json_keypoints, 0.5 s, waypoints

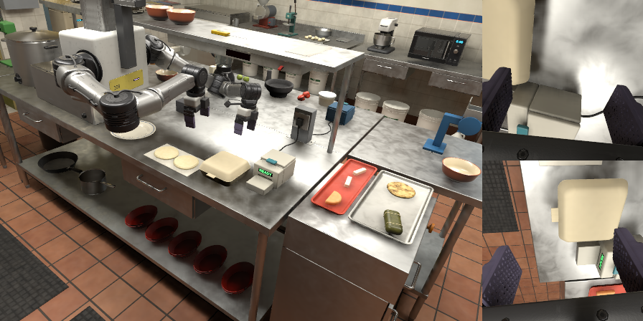R 456 -46 279, 2 10 -99, 3 99 10, 94. L 564 187 163, -3 -14 -99, 19 97 -14, 94. Base. Camera 1065 -1108 822, -31 80 -51, 91 40 7
{"right": {"points": [453.2, -57.8, 398.2, 454.1, -102.7, 273.2, 457.4, 10.7, 284.5]}, "left": {"points": [567.0, 203.6, 282.1, 574.6, 242.5, 155.3, 552.8, 131.8, 171.3]}, "base": [0.0, 0.0, 0.000]}

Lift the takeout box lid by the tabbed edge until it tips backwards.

{"right": {"points": [482.4, -142.3, 263.0, 488.9, -116.8, 132.8, 505.8, -27.1, 201.1]}, "left": {"points": [583.4, 192.1, 223.5, 586.1, 202.6, 100.8, 574.8, 149.0, 108.5]}, "base": [0.0, 0.1, 0.000]}
